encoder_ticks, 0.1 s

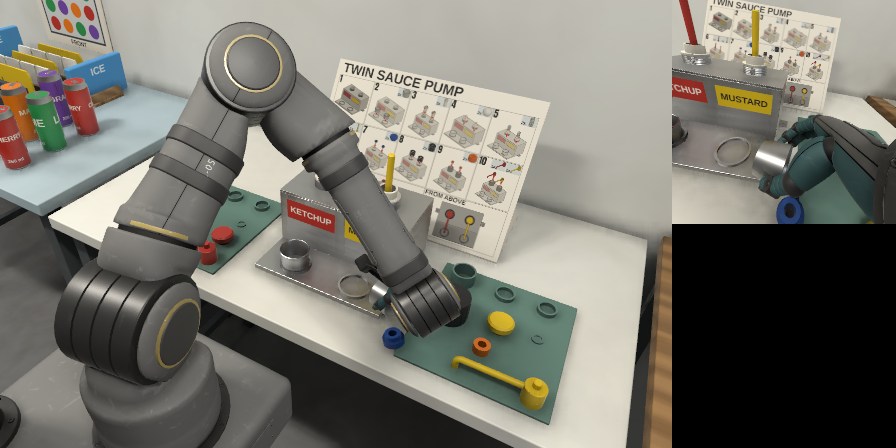R joints -9 46 -57 129 -73 -76 87, 403 -131 54, 14 56 -82, 97 -25 0, 45, tips 13 9 104, 20 66 105, 5 67 105. Torso joints 536. Base. Camera -136 -322 616, 70 38 -60, 49 -87 2
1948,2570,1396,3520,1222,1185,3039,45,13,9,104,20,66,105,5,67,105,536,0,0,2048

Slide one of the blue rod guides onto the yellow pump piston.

1797,2532,1319,3559,1222,1305,3006,30,14,23,102,20,58,104,5,59,104,535,0,0,2048
